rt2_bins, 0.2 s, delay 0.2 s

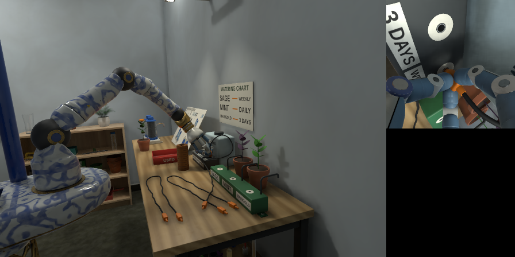R 696 -39 74, 35 -51 -79, 43 -66 62, 5, tips 0 -6 142, 12 6 144, -12 6 144. Base. Camera 37 -853 384, 57 81 -17, 81 -58 -5

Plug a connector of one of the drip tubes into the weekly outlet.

0 128 128 128 128 128 128 230 128 128 128 128 128 128 128 128 128 128 128 128
